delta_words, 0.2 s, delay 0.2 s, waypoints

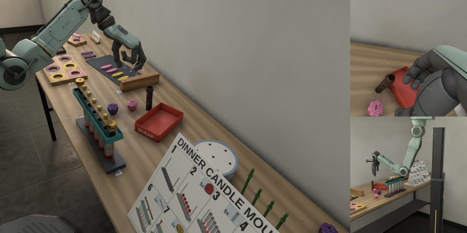R -136 462 897, 0 100 0, 100 0 -7, 47, tips 19 23 148, 31 89 150, 8 89 150, -13 48 79. Base. Camera 689, 7 61 79, 99 -11 0

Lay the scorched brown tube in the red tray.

R near 1 tipaway 0 open 1t500500500i500501500m500500500r500500499 B560500500
